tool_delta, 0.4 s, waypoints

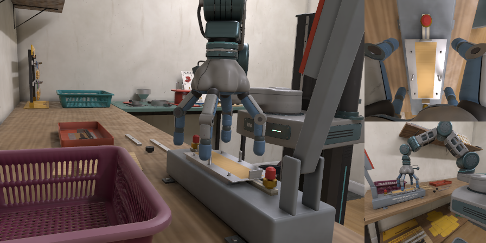R 72 126 578, 0 100 -1, 93 0 -36, 140, tips 0 -79 157, 79 0 157, 0 80 158, -79 0 158. Camera 230, 1 15 99, 100 -3 0

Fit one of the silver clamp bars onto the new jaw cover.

R539456475500500500465t500521500i480500500m500482500r518500500
